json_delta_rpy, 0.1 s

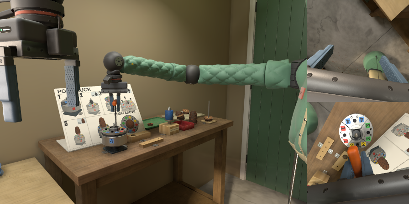R 884 6 176, 0 0 -100, 93 37 0, 15. L 705 566 295, 0 0 -100, 0 -100 0, 110. Base. Camera 447 827 350, 30 -94 -16, -95 -30 -1

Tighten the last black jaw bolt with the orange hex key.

{"right": {"position": {"x": -0.2, "y": 0.1, "z": 2.3}, "rotation": {"roll": -0.1, "pitch": 0.0, "yaw": -0.9}, "grip": 0.05}}
